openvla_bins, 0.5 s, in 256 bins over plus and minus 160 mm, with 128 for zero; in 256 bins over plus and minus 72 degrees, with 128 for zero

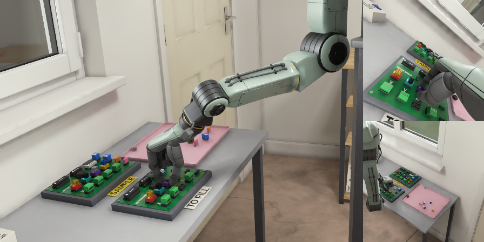R -39 153 1229, 4 94 34, -87 -13 48, 4, tips 19 39 149, 21 71 150, 8 54 76, -14 52 68. Camera 576, -9 -94 -32

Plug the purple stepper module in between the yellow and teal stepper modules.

126 122 125 128 128 128 16 127 114 131 126 141 132 128 128 128 128 128 128
